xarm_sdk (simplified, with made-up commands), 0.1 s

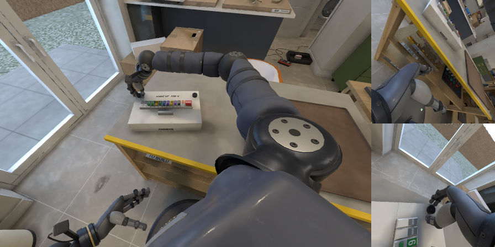R 664 -243 80, -1 -1 -100, 95 33 -1, 32, tips 15 23 124, 23 70 125, 6 71 125, -10 41 64, -22 40 58. L 236 10 23, -60 -78 -18, -77 49 42, 96, tips 15 12 123, 21 -106 124, 4 -106 125, -13 -107 122, -28 -104 102. Base. Head -43 53. Camera 104 -51 545, 44 -41 -80, -68 -73 0
right.set_servo_cartesian([663.6, -243.4, 80.5, -179.5, 0.4, 109.0])
right.set_gripper_position(288)
right.move_thumb(15.0, 22.9, 124.3)
right.move_index(23.5, 70.4, 125.3)
right.move_middle(5.8, 70.5, 125.3)
right.move_ring(-9.7, 41.0, 64.3)
right.move_little(-21.9, 39.5, 58.3)
left.set_servo_cartesian([235.8, 9.7, 22.9, 113.1, -62.9, -58.1])
left.set_gripper_position(850)
left.move_thumb(15.1, 12.0, 123.1)
left.move_index(21.1, -105.7, 124.2)
left.move_middle(4.0, -106.2, 125.3)
left.move_ring(-12.5, -106.9, 121.5)
left.move_little(-28.1, -104.4, 102.2)
base.move(0.0, 0.0, 0.0)
head.move(-42.9, 52.7)

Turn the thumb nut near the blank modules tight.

right.set_servo_cartesian([663.7, -242.4, 80.1, -179.6, -0.2, 128.4])
right.set_gripper_position(267)
right.move_thumb(15.0, 25.5, 124.3)
right.move_index(23.4, 67.9, 125.3)
right.move_middle(6.3, 68.0, 125.3)
right.move_ring(-9.7, 41.0, 65.4)
right.move_little(-21.7, 39.5, 58.3)
left.set_servo_cartesian([235.9, 9.7, 22.9, 113.1, -62.9, -58.2])
head.move(-42.8, 52.7)
